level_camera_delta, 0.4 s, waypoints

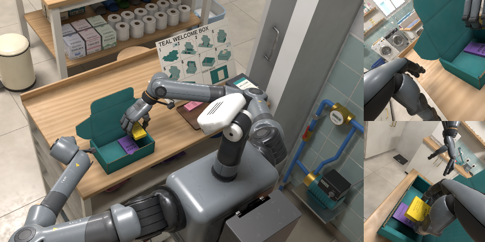R -52 1234 1088, -1 100 -1, -83 -2 -56, 46, tips 17 14 124, 26 76 125, 6 76 125, -15 77 121. L -270 1233 930, 6 100 6, 32 3 -95, 96, tips 17 13 122, 29 -106 124, 6 -107 125, -18 -107 121. Base. Camera 1357, 8 73 68, 99 -10 0

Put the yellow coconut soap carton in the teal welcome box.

R430523455500500501485t500510499i500495499m500497499r500499500 L500500500t500500500i500500500m500500500r500500500 B500500500
